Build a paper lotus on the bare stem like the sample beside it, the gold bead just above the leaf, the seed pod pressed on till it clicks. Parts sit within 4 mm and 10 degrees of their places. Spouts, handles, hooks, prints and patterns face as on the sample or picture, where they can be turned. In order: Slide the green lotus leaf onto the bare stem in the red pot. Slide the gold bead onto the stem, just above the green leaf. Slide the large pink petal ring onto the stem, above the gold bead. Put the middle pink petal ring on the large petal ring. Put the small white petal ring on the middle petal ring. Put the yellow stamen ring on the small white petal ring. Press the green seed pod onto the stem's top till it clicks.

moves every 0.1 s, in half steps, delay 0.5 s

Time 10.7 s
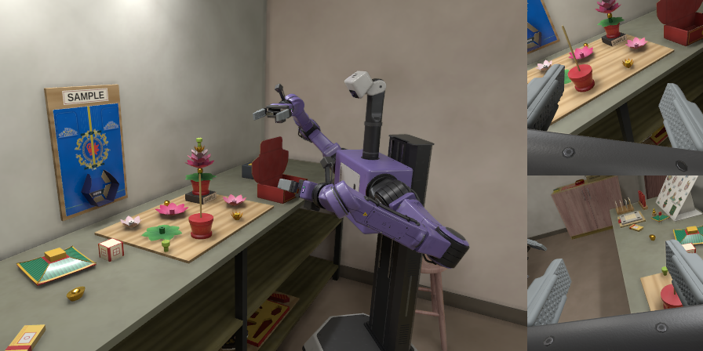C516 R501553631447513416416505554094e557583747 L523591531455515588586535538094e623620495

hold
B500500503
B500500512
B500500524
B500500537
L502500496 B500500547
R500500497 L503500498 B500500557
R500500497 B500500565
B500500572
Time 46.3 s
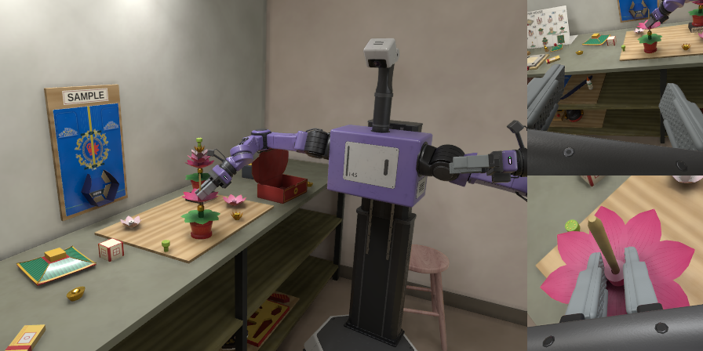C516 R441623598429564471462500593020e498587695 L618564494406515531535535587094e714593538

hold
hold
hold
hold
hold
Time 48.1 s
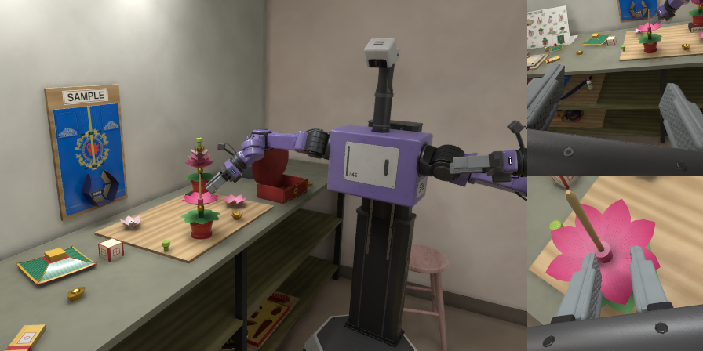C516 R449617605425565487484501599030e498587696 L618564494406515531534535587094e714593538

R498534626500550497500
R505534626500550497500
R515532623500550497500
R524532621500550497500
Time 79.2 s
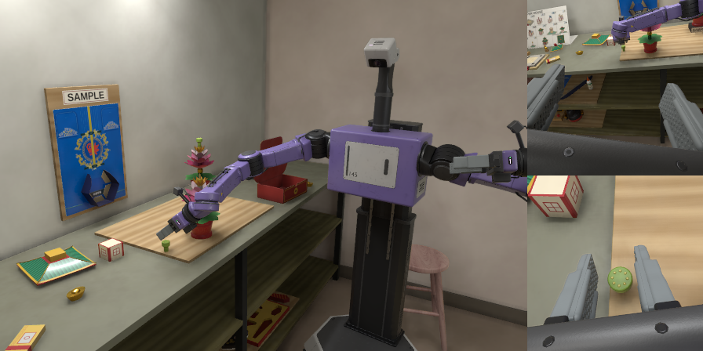C516 R415646565427563526533500594038e488598627 L618564494406515531534535587094e714593538

hold
hold
R500500500500500500481
hold
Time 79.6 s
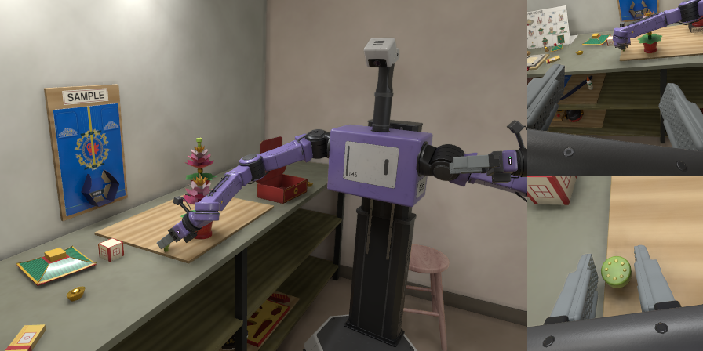C516 R415654565427563526533500594038e489601625 L618564494406515531534535587094e714593538

hold
hold
R500496500
R500480500500496500490
R500458500500490500500
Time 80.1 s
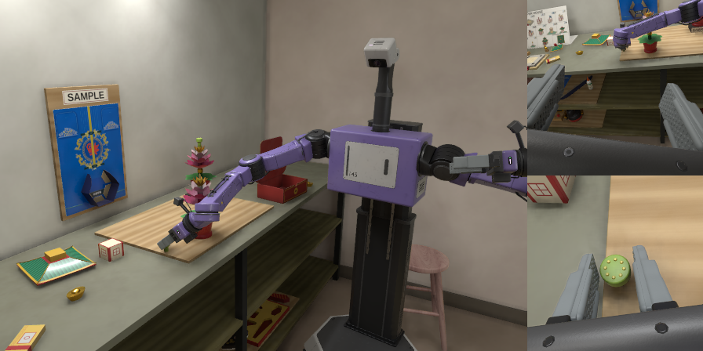C516 R415654565427563526533500594026e489602625 L618564494406515531534535587094e714593538

R501426502500482500500e477476549
R505400506500476500500
R510380513500472500500
R514372522500470500500
R522370531500468500500
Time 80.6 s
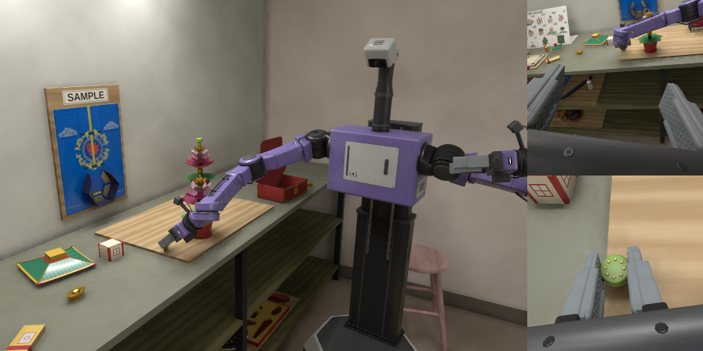C516 R415653565427563525532500595026e489601626 L618564494406515531534535587094e714593538

R528374539500468500500
R535378548500468500500
R540384555500468500500
R547388563500468500500
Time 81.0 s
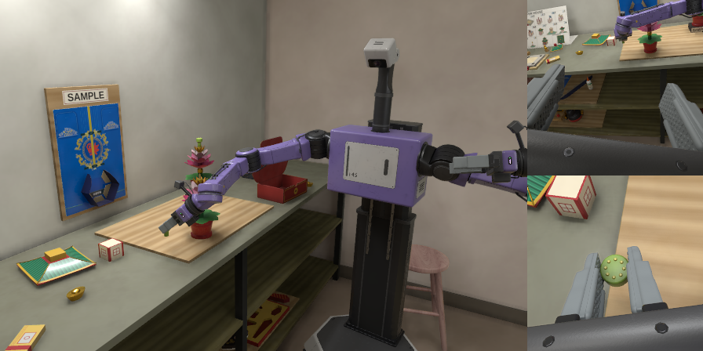C516 R416637566424563515520500598026e485596635 L618564494406515531535535587094e714593538

R550394567502468499500
R555400574502470499500
R558408577500470500500
R561422582500472500500
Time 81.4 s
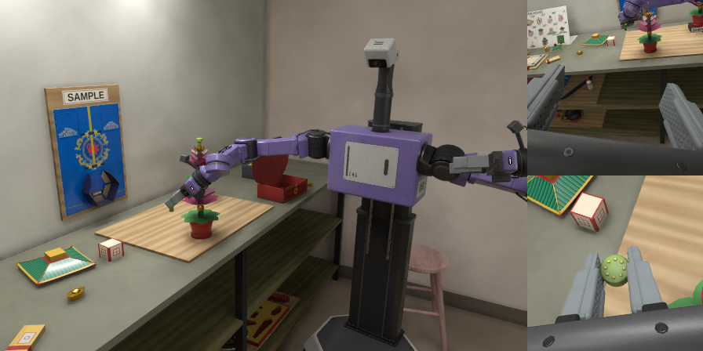C516 R421617572422563502502500600026e482588650 L618564494406515531535535587094e714593538

R561436582500474500500
R554458572502478499500
R543478558500484497500
R526494536
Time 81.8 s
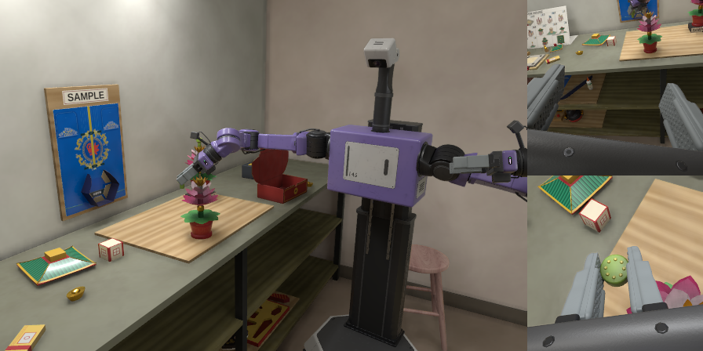C516 R429601582423563488485500599026e484583668 L618564494406515531535535587094e714593538

R512500519
hold
R501500502
hold
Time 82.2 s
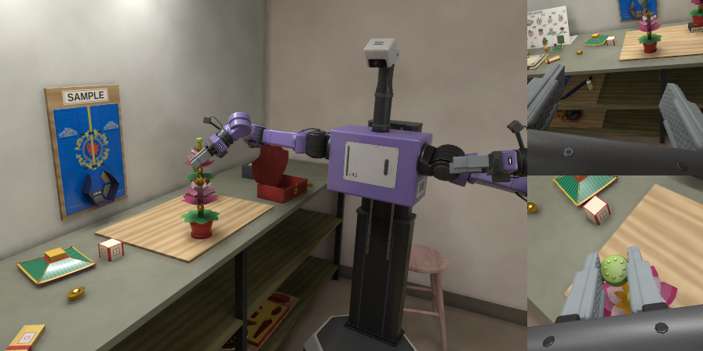C516 R438591595425563478471500596026e491580685 L618564495406515531535535587094e714593538

hold
R500512500
R500524500
R498532501
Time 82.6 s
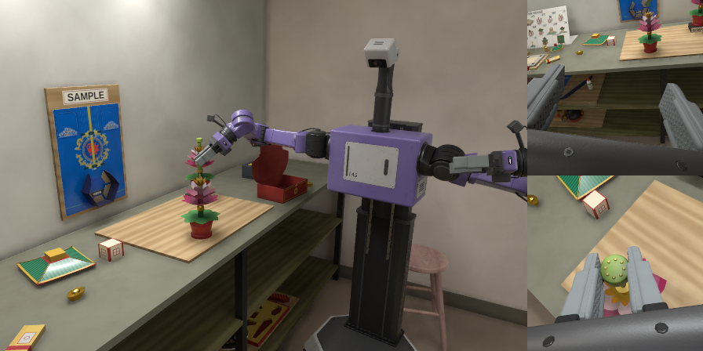C516 R441590598427563476469500595026e494580690 L618564494406515531534535587094e714593538

R498532501
R500530500
R501528502
R500526500
R498522501
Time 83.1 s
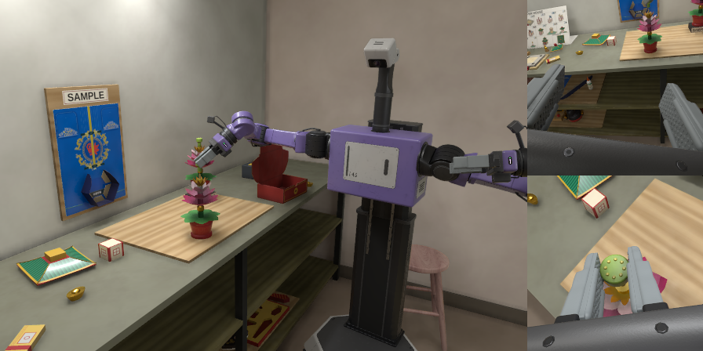C516 R441592598427563476469500595026e494580691 L618564494406515531534535587094e714593538

R497522500
R497524500
R497526500
hold
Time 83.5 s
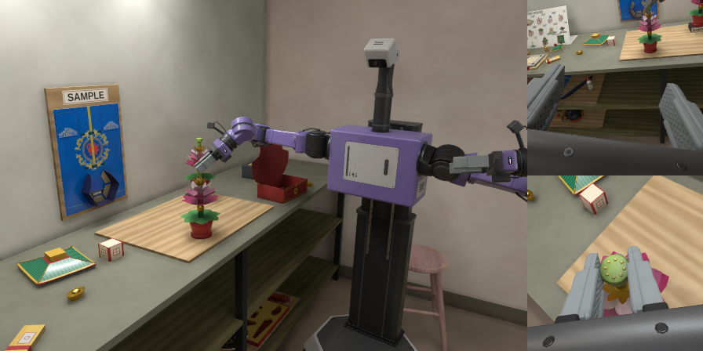C516 R441597598427563476469500595026e495581692 L618564494406515531534535587094e714593538

hold
hold
R497516500
R497508500
